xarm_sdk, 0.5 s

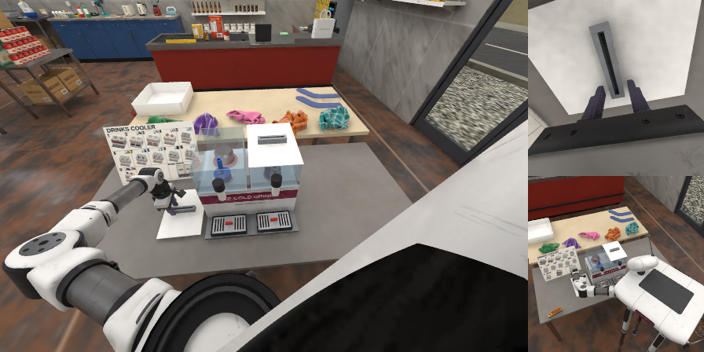R 819 99 36, 1 1 -100, -91 41 -1, 40. Base. Camera 238 -40 741, 58 -34 -74, -51 -86 0
arm.set_servo_cartesian([818.5, 99.3, 36.3, -179.5, 0.6, -114.4])
arm.set_gripper_position(309)
base.move(0.0, 0.0, 0.0)

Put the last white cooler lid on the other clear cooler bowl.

arm.set_servo_cartesian([818.5, 99.3, 27.3, -179.5, 0.6, -114.4])
arm.set_gripper_position(0)
